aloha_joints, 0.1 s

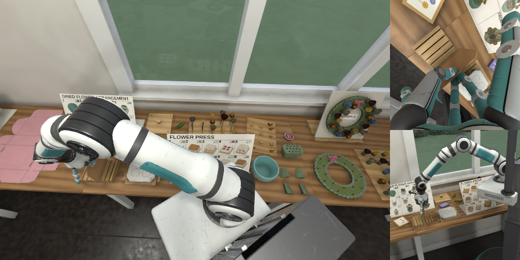R joints -45 51 82 152 -46 7, 574 395 180, 29 -18 -94, -54 -84 0, 2, tips 0 -8 147, 109 -35 132, 6 7 148, -6 8 147, -108 -35 134. Torso joints 807. Base. Camera 5 153 942, 49 -30 -82, -52 -86 0
[-0.783, 0.888, 1.433, 2.661, -0.800, 0.121, 0.01, 0.000, -0.008, 0.147, 0.109, -0.035, 0.132, 0.006, 0.007, 0.148, -0.006, 0.008, 0.147, -0.108, -0.035, 0.134, 0.807, 0.000, 0.000, 0.000]

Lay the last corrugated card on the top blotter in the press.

[-0.806, 0.824, 1.476, 2.557, -0.845, 0.242, 0.00, 0.000, 0.007, 0.138, 0.103, -0.033, 0.137, -0.004, -0.005, 0.138, 0.002, -0.003, 0.139, -0.102, -0.033, 0.138, 0.807, 0.000, 0.000, 0.000]
